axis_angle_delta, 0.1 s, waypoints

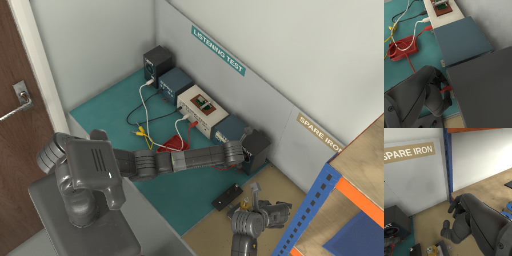R 538 -113 1002, 37 53 -76, 82 -57 0, 10, tips 18 29 107, 18 65 108, 6 43 74, -10 40 66, -22 39 60. L 594 128 836, 43 -30 -85, 21 -88 42, 1, tips 13 -36 105, 18 -57 108, 6 -45 62, -10 -44 56, -22 -42 51. Base. Camera -63 -465 2311, 34 46 -82, 85 -53 5

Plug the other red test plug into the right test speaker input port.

right position: 0.2 0.0 -0.2; rotation: -0.95 0.32 -0.04 0.1; gripper: 1.0; thumb: 0.0 0.0 -0.1; index: 0.0 0.0 0.0; middle: 0.0 0.0 0.1; ring: 0.0 0.0 0.0; little: 0.0 0.0 0.0
left position: -0.3 -0.2 -0.2; rotation: -0.09 -0.43 -0.90 0.2; gripper: 0.0; thumb: 0.7 -2.1 -1.3; index: 0.5 2.2 -1.5; middle: 0.0 0.0 0.0; ring: 0.0 0.0 0.0; little: 0.0 0.0 0.0
base: 0.0 0.0 0.0
